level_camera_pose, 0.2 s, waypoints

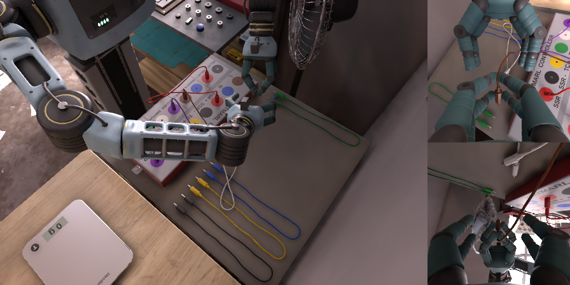R 80 611 455, 29 50 81, -96 15 25, 80, tips 19 -48 131, 19 48 131, -19 49 131, -19 -48 131. L 93 607 503, -3 79 -61, -96 15 25, 0, tips 18 3 132, 19 -7 132, -19 -12 131, -19 11 131. Base. Camera 751, -3 87 49, 100 4 0
R520653364529550581404515525080t500500500i500500500m500500500r500500500 L523652376497579439404515525000t500500500i500500500m500500500r500500500 B500500500

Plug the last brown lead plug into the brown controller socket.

R523654371529550581404515525068t500503500i500493501m500494501r500506501 L523652376497579439404515525001t500487493i500520489m500516493r500484493
